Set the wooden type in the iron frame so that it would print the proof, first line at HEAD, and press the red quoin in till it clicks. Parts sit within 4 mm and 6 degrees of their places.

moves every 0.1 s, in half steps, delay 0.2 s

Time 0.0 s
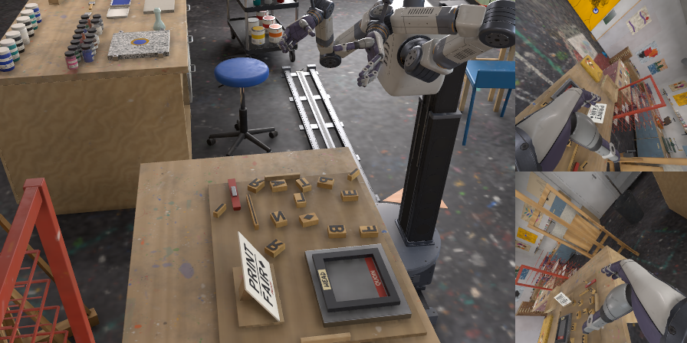C535 R534681718498514401407535507096t515488623i521606624m504606625r487607622l472604602e578734807 L560645588413512453452468581096t515512623i521394624m504394625r487393622l472396602e656622591

hold
R500494500 L500494500
R500484500e500484500 L500484500e500484500
R500474500e503474501 L500474500e500472500
R500474500e504474500 L500474500e499470498
Re503486501
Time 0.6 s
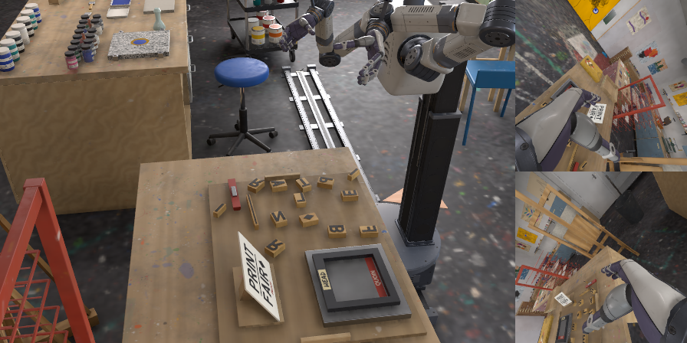C535 R534679718497514401407535507096t515488623i521606624m504606625r487607622l472604602e577733807 L560642588413512453452468581096t515512623i521394624m504394625r487393622l472396602e656621591

hold
hold
hold
hold
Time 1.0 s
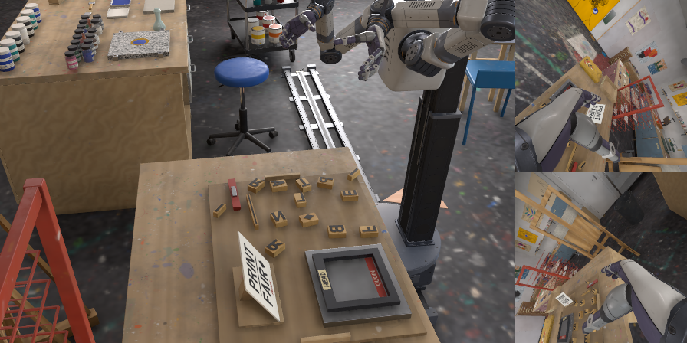C535 R534676718497514401407535507096t515488623i521606624m504606625r487607622l472604602e578729807 L560640588413512453452468581096t515512623i521394624m504394625r487393622l472396602e656617591

hold
B500504494
B500512480
B499524462
B498534447
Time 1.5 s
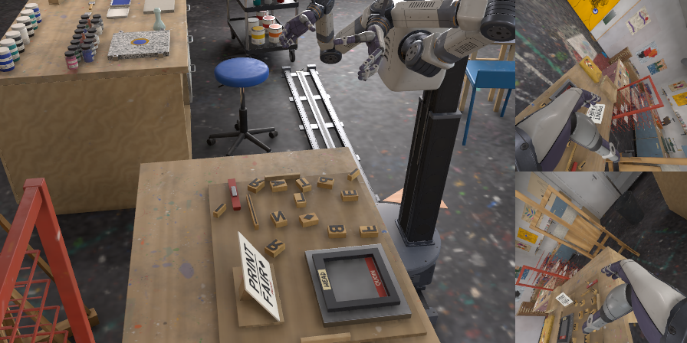C535 R534676718497514401407535508096t515488623i521606624m504606625r487607622l472604602e578729807 L559640588412512453452468582096t515512623i521394624m504394625r487393622l472396602e656617590

B496538439
B495537440
B495531450
B496520466
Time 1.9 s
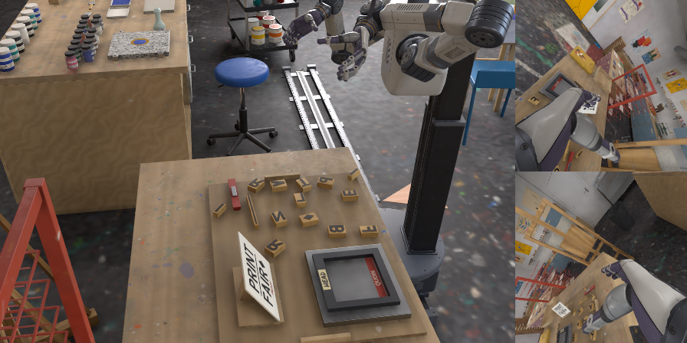C535 R538676721484514402409535520096t515488623i521606624m504606625r487607622l472604602e593729803 L545640588407512465463468587096t515512623i521394624m504394625r487393622l472396602e641617578

B498508485
hold
hold
hold
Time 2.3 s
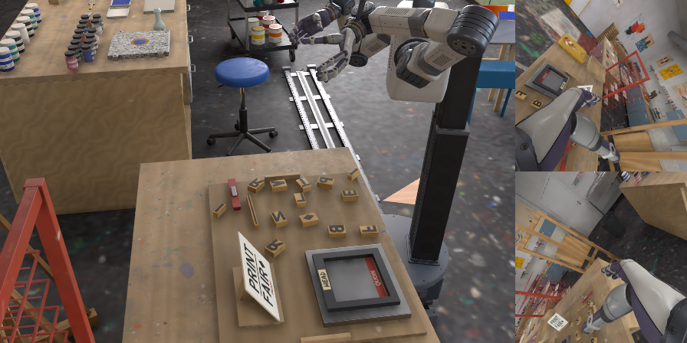C535 R542676722473515405411535530096t515488623i521606624m504606625r487607622l472604602e606729798 L535640590404512476473467591096t515512623i521394624m504394625r487393622l472396602e629617569

hold
hold
hold
hold
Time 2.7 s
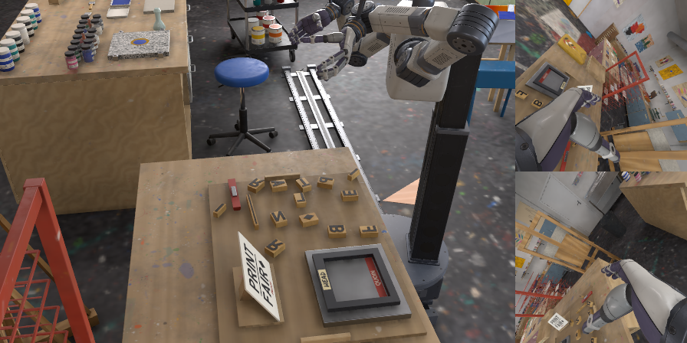C535 R542676723474514405411535530096t515488623i521606624m504606625r487607622l472604602e606729799 L536640591404512475473468591096t515512623i521394624m504394625r487393622l472396602e630617570

hold
Lm500502500
Li498500500m500519499r500511501l500502501
Li496500500m500544485r500542494l502524507
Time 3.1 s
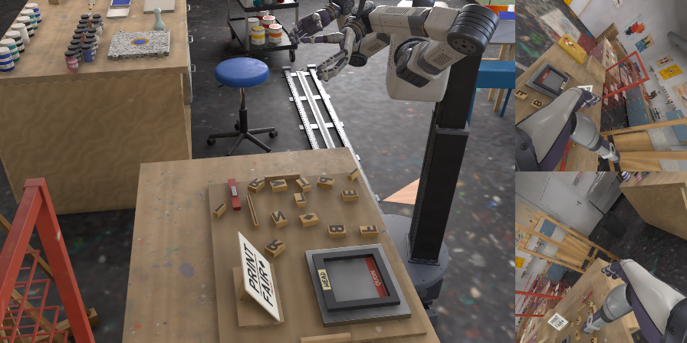C535 R542676723474514405411535530096t515488623i521606624m504606625r487607622l472604602e606729799 L536640591404512475473468591096t515512623i521394624m504394625r487393622l472396602e630617570

Li495500500m502555462r502563467l506554496
Lm502540457r503550448l507560468
Li498500500m502517470l505538455
Ll501511465
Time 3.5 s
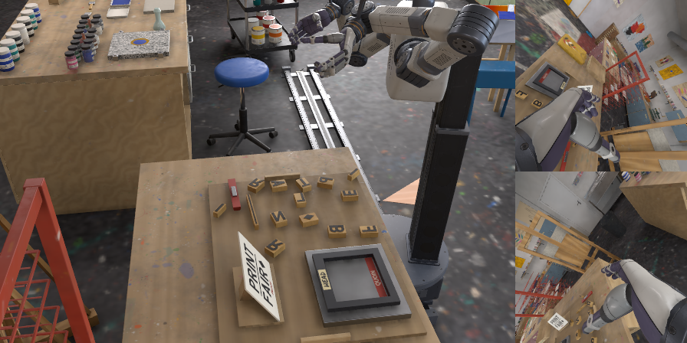C535 R542676723474514405411535530096t515488623i521606624m504606625r487607622l472604602e606729799 L536640590404512475473468591080t515512623i517394624m504440608r488438613l474424609e630617570

Lm500501494l500500486
Lm500500495r500500498l500498495
Lr500499496l501499497
L497502502502502499500r500499496
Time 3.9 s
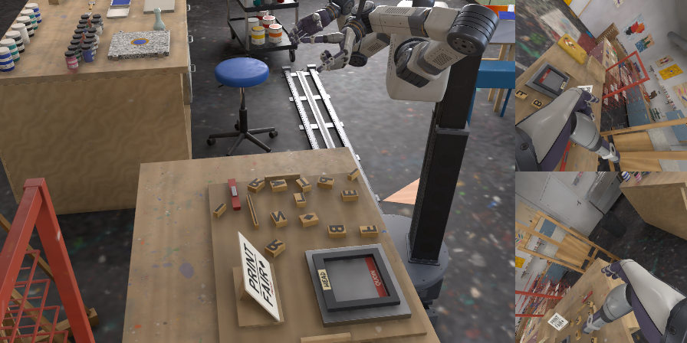C535 R542676723474514405411535530096t515488623i521606624m504606625r487607622l472604602e606729799 L536640590404512475473468591072t515512623i515395624m506457578r490461570l478462563e630617570

L493506504506504499500r500500498l500500499
L489510509511506498500r500500499
L485514514514510496500
L479518520518514496500
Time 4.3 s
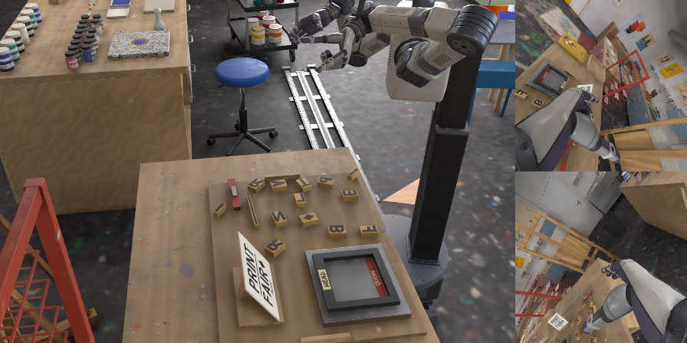C535 R542676723474514405411535530096t515488623i521606624m504606625r487607622l472604602e606729799 L535641591404513477474466590072t515512623i515394624m506457574r490460567l479461560e629618569

L475518525521518496500
L471520530526520496500
L468520536529522494500
L468520543533526493500
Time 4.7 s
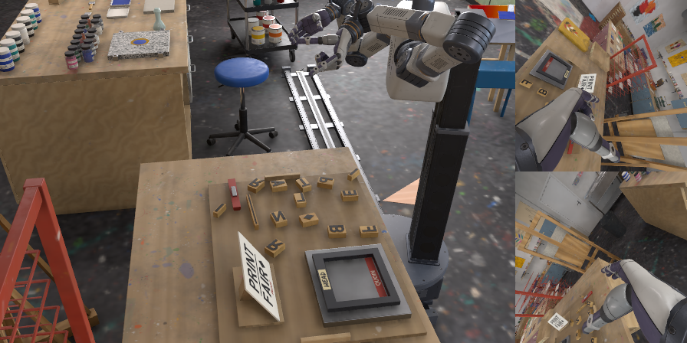C535 R542676723474514405411535530096t515488623i521606624m504606625r487607622l472604602e606729799 L531644595402518487481456588072t515512623i515394624m506457574r490460566l479461560e627622566

L468516551539530495500
L467512556543532497500e463564464
L467504561547534499500e460568466
L470496566549538500500
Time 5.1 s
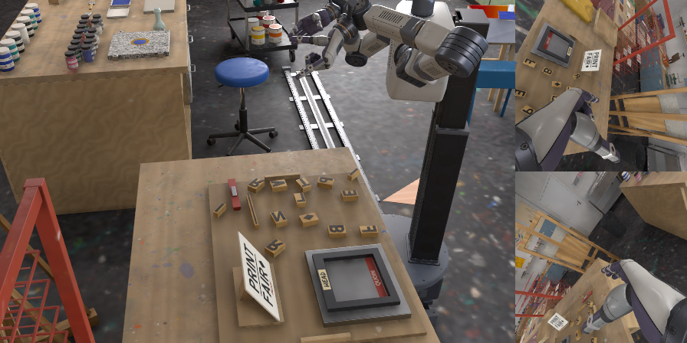C535 R542676723474514405411535530096t515488623i521606624m504606625r487607622l472604602e606729799 L525648604403522509493438578072t515512623i515394624m506457574r490460566l479461560e622629561

L475484570555540501500
L479472568560540505500
L481458564564540507500
L486442556568542511500
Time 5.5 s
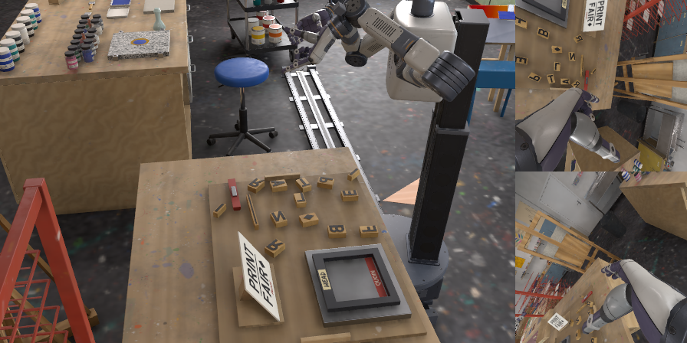C535 R542676723474514405411535530096t515488623i521606624m504606625r487607622l472604602e606729799 L519647618409513538509415552072t515512623i515394624m506457574r490460566l479461560e614642555

L489428542572540514500
L493414523577538518500
Re499500498 L496404500581534520500e449616506
L497400473586532521500e450620515
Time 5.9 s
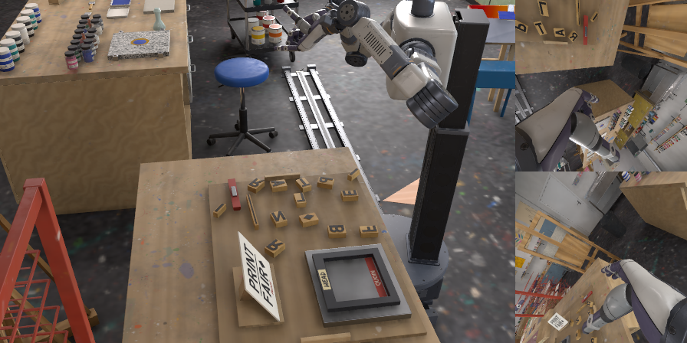C535 R542676723474514405411535530096t515488623i521606624m504606625r487607622l472604602e606729799 L516635630423483561524403503072t515512623i515394624m506457574r490460566l479461560e606660551

L495400442591528521500e457618522
L495406413599524523500e462618531
L498428409602522516500e479602530
L503466444589520503500e503566517
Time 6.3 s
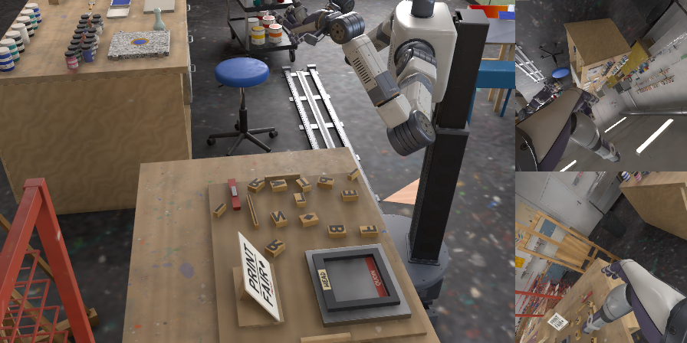C535 R542676723474514405411535530096t515488623i521606624m504606625r487607622l472604602e605730798 L516613626442438553531423444072t515512623i515394624m506457574r490460566l479461560e596682553

L503498498569520490500e525518499
L499526540554520478500e535484485
L491548557549518465500e537466479
L478570556547514454500e531458481
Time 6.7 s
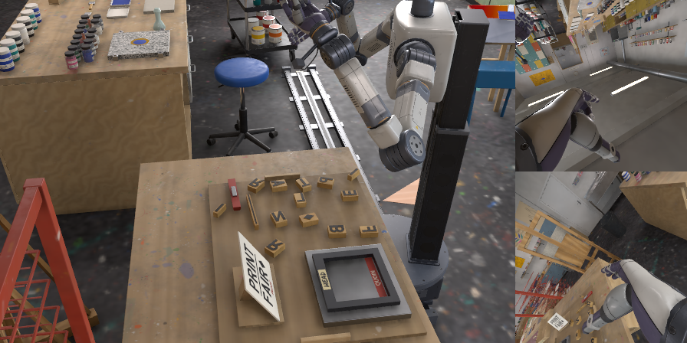C535 R542676722474514405411535530096t515488623i521606624m504606625r487607622l472604602e606729798 L516603613450414513523472407072t515512623i515394624m506457574r490460566l479461560e596696556

L472590550545510448500e524452485
L464620544543502437500e519452486
L467646542539496431500
L475658528538490425500
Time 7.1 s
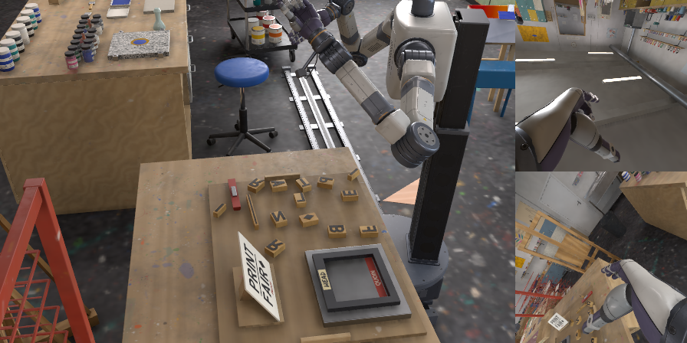C535 R542676723474514405411535530096t515488623i521606624m504606625r487607622l472604602e606729798 L512616622429430493510500400072t515512623i515394624m506457574r490460566l479461560e602688553

L484668505549486415500e506474494
L497654476569486414500e515504498
L504620450591488422500e528540504
L508588434609486432500e541568505
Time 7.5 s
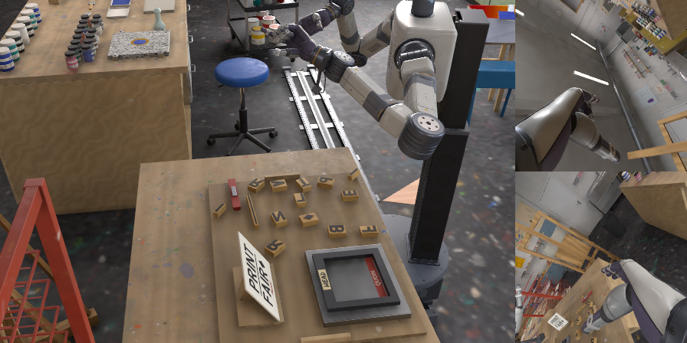C535 R542676723474514405411535530096t515488623i521606624m504606625r487607622l472604602e605730798 L506649627406480474521523405072t515512623i515394624m506457574r490460566l479461560e604681551

L509574428609482441500e543580513
L511578427598478446500
L514592428577476445500
L522608430557476443500e544570525
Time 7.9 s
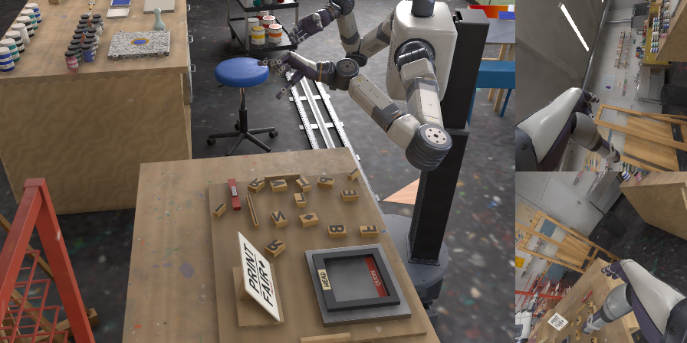C535 R542676723474514405411535530096t515488623i521606624m504606625r487607622l472604602e606730798 L508672615414544475549562439072t515512623i515394624m506457574r490460566l479461560e612693552

L534616437539482442500e543568527
L543618447528490443500e540562529
L551614461523498446500e540552529
L559608477522502448500e537546529
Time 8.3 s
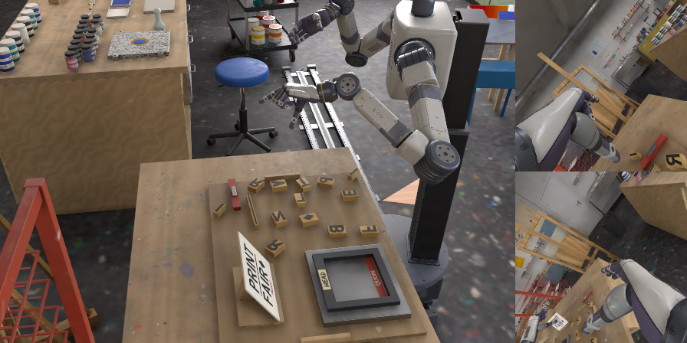C535 R542676723474514405411535530096t515488623i521606624m504606625r487607622l472604602e606730798 L513694602440580491579557478072t515512623i515394624m506457574r490460566l479461560e621708558

L562594490522506453500e535542530
L563580499523512457500e531538530
L561566504523514465500e530534529
L559556508521516470500e529530527
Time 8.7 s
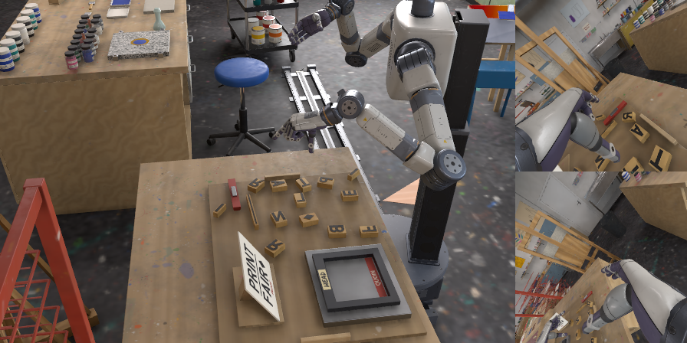C535 R542676723474514405411535530096t515488623i521606624m504606625r487607622l472604602e605730798 L526717598472596506595529484072t515512623i515394624m506457574r490460566l479461560e629718564

L554544511519516474500e525526525
L550534511520514478500e521520522
L543528513517512482500e519518519
L537522510515512486500e517516515
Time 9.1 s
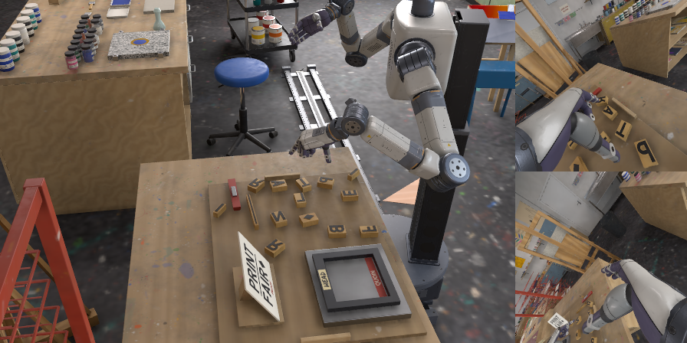C535 R542676723474514405411535530096t515488623i521606624m504606625r487607622l472604602e606729798 L539729600495597523597511477072t515512623i515394624m506457574r490460566l479461560e635725570

L529516508513510490500e513512513
L523510507510508494500e509508511
L515506505507506496500e507506507
L508502502
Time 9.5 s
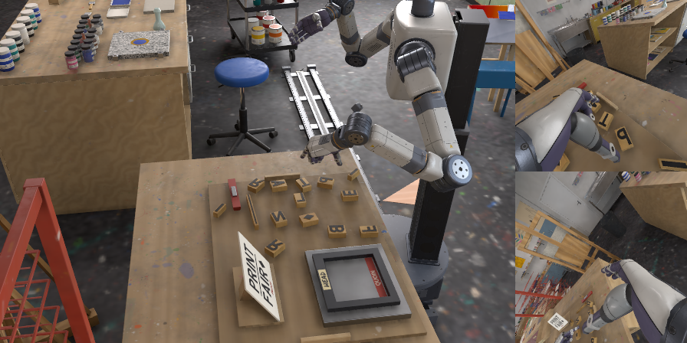C535 R542676723474514405411535530096t515488623i521606624m504606625r487607622l472604602e606730798 L547733602506594534595504470072t515512623i515394624m506457574r490460566l479461560e638728574

L503500501
hold
hold
L500494500t500498501i500502501
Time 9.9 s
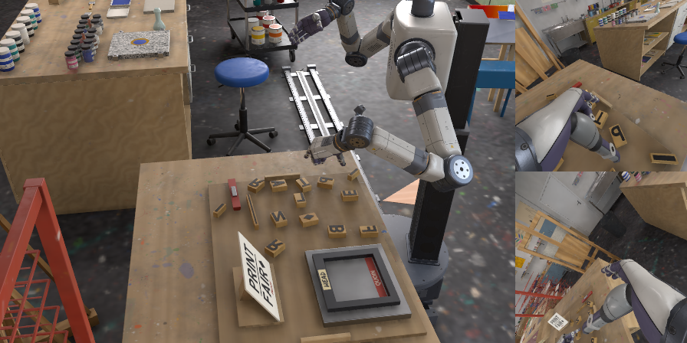C535 R542676723474514405411535530096t515488623i521606624m504606625r487607622l472604602e606730798 L549734603509593536595504468072t515512623i515394624m506457574r490460566l479461560e639729575

L500486500t500488502i500511502
L501478502499500503500t500488501i500512501
L503476505t500487501i500510500
L507496512498500504500i500505499
L511520517498502504500
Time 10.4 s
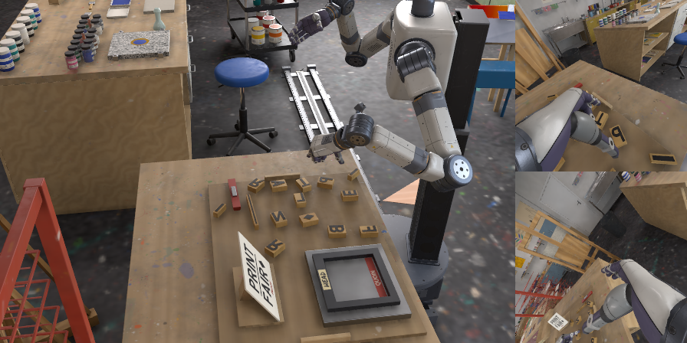C535 R542676723474514405411535530096t515488623i521606624m504606625r487607622l472604602e606730798 L549731603508593536595504468058t515504624i515405627m506457574r490460566l479461560e639728574

L511546517500502500500t500505499
L507556512502502496500t500502500i500507500m500500499r500500499l500500499
L503558505t500499499i500501499m501500500r499500500l501500500
L502554503502500496500t500498500i500501500m500500499r500500499
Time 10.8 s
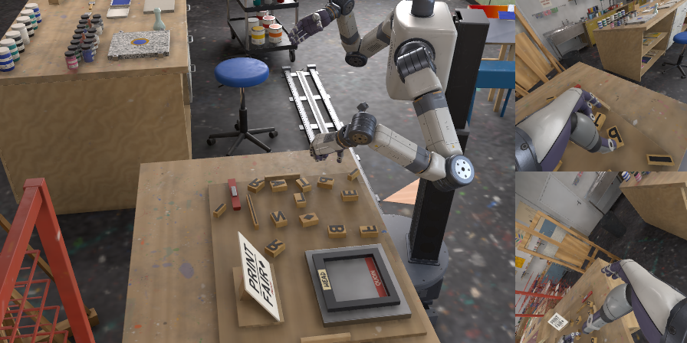C535 R542676723474514405411535530096t515488623i521606624m504606625r487607622l472604602e606730798 L551734606507593535594505467049t515497625i515410626m506457574r490460566l479461560e641730577

L501546502t500500499i500496500m500500501r500500501
L500538500t500499500
L500528500
L500522500
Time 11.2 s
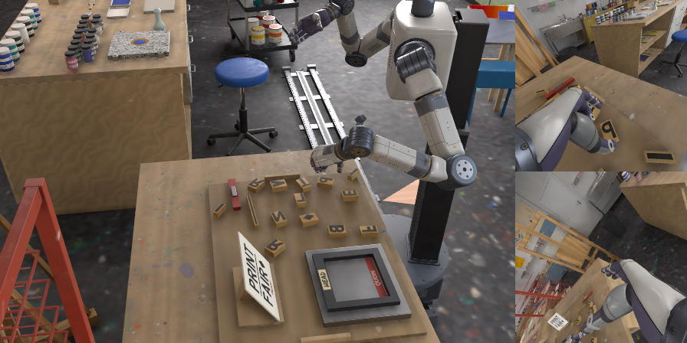C535 R542676723474514405411535530096t515488623i521606624m504606625r487607622l472604602e606730798 L552745607510592537594503466048t515497625i515412626m506457574r490460566l479461560e645732580

Lr500500499
L500504500
hold
hold
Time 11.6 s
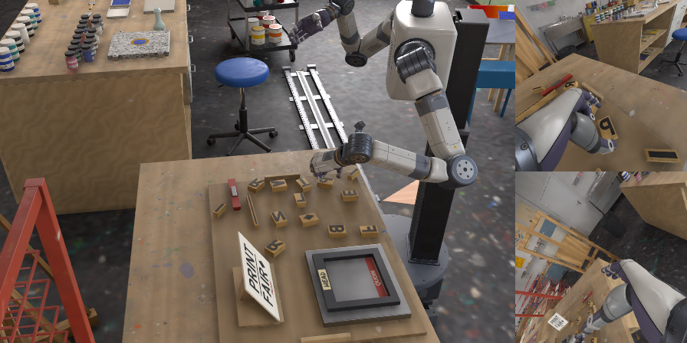C535 R542676723474514405411535530096t515488623i521606624m504606625r487607622l472604602e606730798 L552749607510592537594503467048t515496625i515410626m506457575r490460567l479461560e646733582

L500506500t500497500i500504500
L502514499
L502520499i500504500
L502520499t500497500i500504500
L500520500i500504500
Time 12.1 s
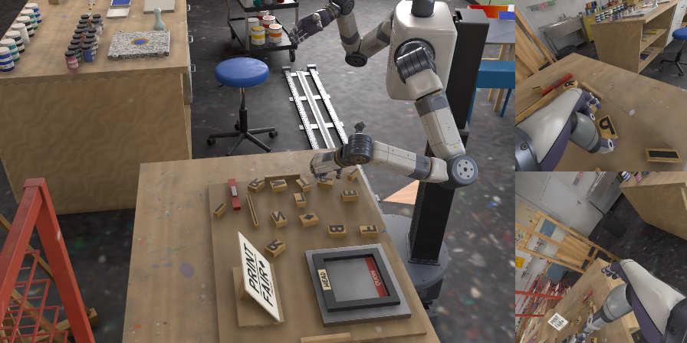C535 R542676723474514405411535530096t515488623i521606624m504606625r487607622l472604602e606730798 L552751607510593537594504467044t515494625i515413626m506457575r490460566l479461560e646733582

L500520500t500497500i500504500
L500518500t500497500i500505500
L500514500i500505500
L500510500t500497500i500505500
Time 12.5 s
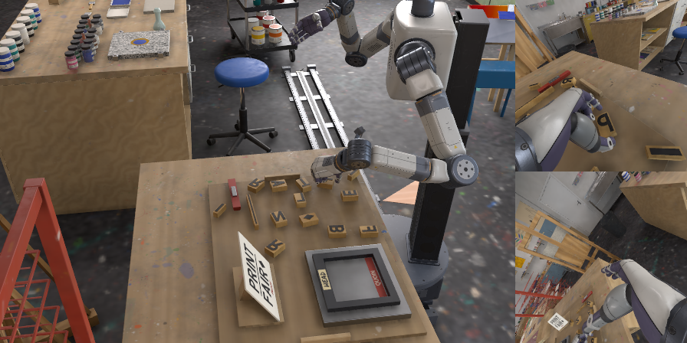C535 R542676723474514405411535530096t515488623i521606624m504606625r487607622l472604602e606730798 L552755607510592537594503467039t515491625i515418626m506457575r490460566l479461560e647734584

Lt500497500i500505500
Lt500496500i500505500
Lt500496500i500506500
Lt500498499i500503499m500500499
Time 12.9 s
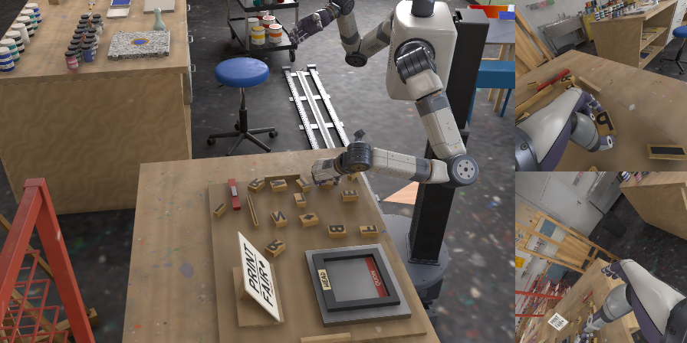C535 R542676723474514405411535530096t515488623i521606624m504606625r487607622l472604602e606730798 L552757607510593537594504467033t515488625i515424626m506457575r490460566l479461560e648734585

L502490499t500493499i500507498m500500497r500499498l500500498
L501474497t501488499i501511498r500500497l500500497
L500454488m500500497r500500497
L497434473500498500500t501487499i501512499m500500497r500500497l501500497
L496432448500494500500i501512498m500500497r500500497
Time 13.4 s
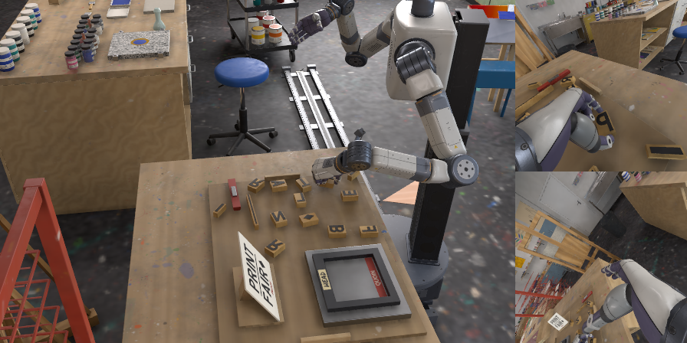C535 R542676723474514405411535530096t515488623i521606624m504606625r487607622l472604602e606730798 L552755607510593537594503467031t515487624i515426625m506457572r490460564l479461558e648734584

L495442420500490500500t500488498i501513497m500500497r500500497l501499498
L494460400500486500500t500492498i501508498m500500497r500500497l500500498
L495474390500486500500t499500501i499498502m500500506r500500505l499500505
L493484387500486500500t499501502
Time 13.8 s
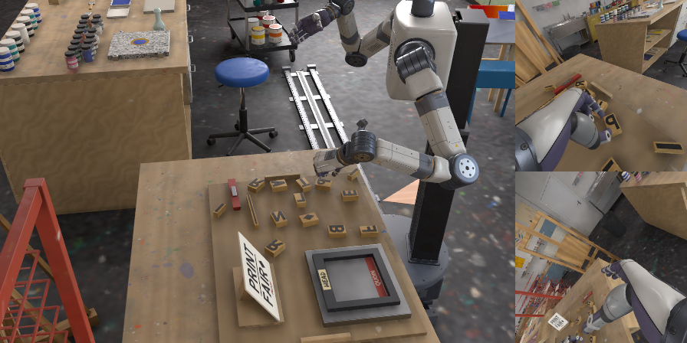C535 R542676723474514405411535530096t515488623i521606624m504606625r487607622l472604602e606730798 L551742597508593537595504470012t516475623i516438623m506457568r490460561l479461555e645730578

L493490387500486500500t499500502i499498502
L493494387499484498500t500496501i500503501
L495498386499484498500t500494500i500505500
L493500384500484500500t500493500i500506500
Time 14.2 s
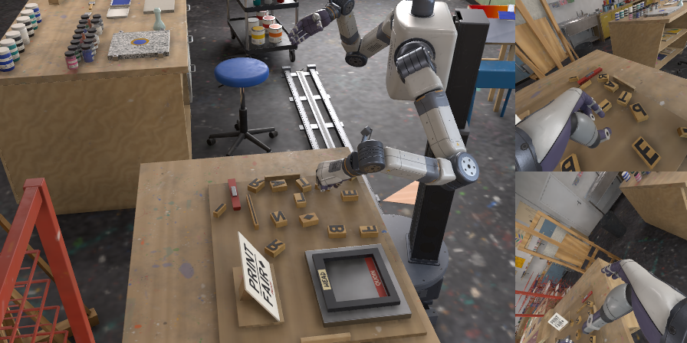C535 R542676723474514405411535530096t515488623i521606624m504606625r487607622l472604602e606730798 L550738575504592538598504480012t515473624i515437625m506457574r490460565l478461560e643726574

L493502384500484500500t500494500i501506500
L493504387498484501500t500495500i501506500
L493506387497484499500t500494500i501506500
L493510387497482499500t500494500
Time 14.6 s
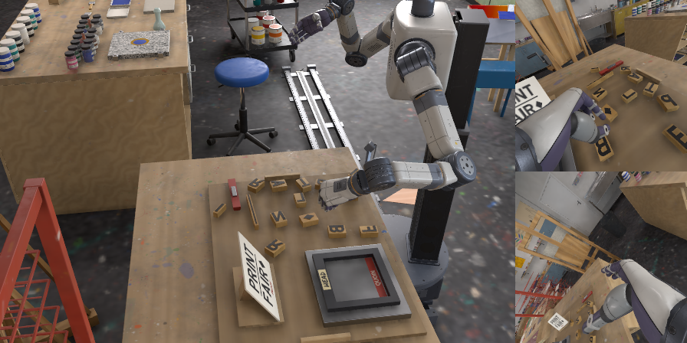C535 R542676723474514405411535530096t515488623i521606624m504606625r487607622l472604602e606730798 L549738552500592539600504491001t515466625i516443626m506457574r490460566l478461560e638722569

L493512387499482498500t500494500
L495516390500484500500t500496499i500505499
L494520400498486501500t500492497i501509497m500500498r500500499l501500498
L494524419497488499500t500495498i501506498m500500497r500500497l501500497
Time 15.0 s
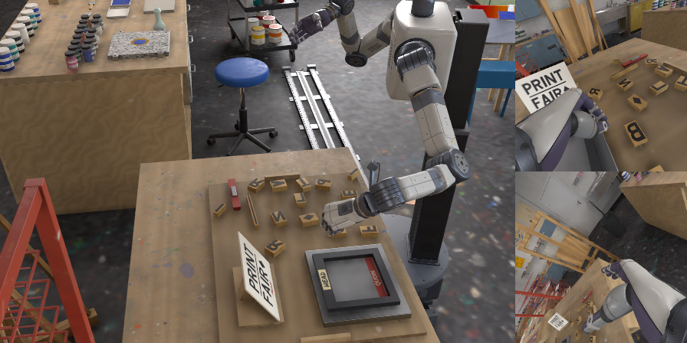C535 R542676723474514405411535530096t515488623i521606624m504606625r487607622l472604602e606730798 L548740529496592538600503503000t515460625i517447626m506457574r490460566l478461560e631716563

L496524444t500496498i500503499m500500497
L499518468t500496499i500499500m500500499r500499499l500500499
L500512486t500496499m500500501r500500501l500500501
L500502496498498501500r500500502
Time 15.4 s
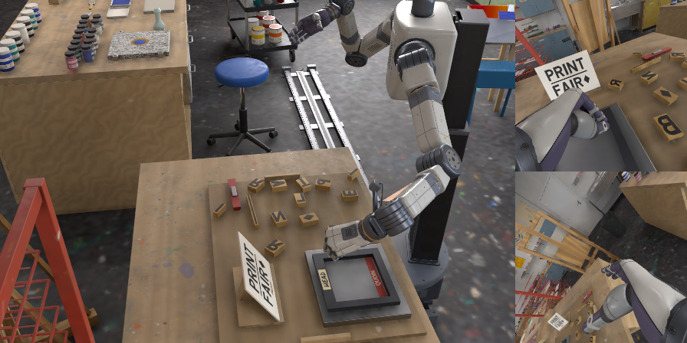C535 R542676723474514405411535530096t515488623i521606624m504606625r487607622l472604602e606730798 L547744512493592538599503510000t515461625i517450625m506457572r490460563l479461557e622710559

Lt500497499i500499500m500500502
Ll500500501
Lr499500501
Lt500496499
